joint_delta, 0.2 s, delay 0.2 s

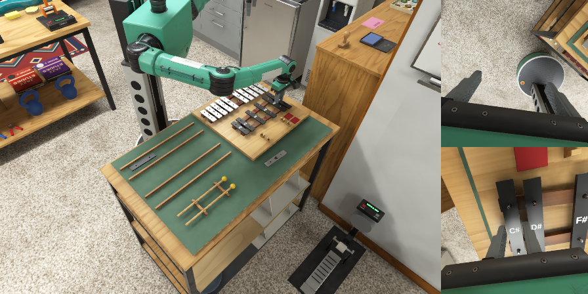R joints 91 10 -101 69 -85 80 85, 680 -1 56, -1 0 -100, -45 -89 0, 28. L joints 117 78 -85 122 -68 113 -132, 402 398 310, 0 0 -100, 0 -100 0, 110. Torso joints 603. Base. Camera 788 -1220 1054, -22 62 -76, 94 33 0

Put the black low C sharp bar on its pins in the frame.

R499501499501499499501510 L500500500500501500500500 B500500500
